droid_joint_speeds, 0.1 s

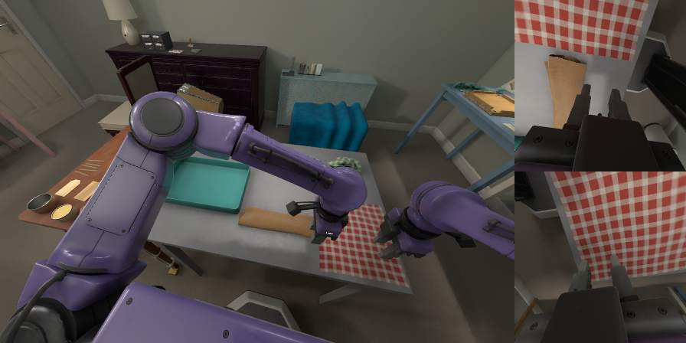R joints 141 78 42 135 -48 -104 -8, 357 -279 104, -4 1 -100, 100 5 -4, 32. L joints 119 -1 70 98 -35 -81 23, 353 -100 104, -5 0 -100, -100 -5 5, 30. Torso joints 637. Base. Camera 127 18 591, 64 15 -75, 23 -97 0

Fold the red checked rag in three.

[0.13, 0.83, -0.09, 0.26, -0.23, -0.57, 0.00, 0.66, 0.02, -0.47, 0.02, -0.28, 0.00, 0.09, 0.17, 0.68, 0.000, 0.000, 0.000, 0.00]
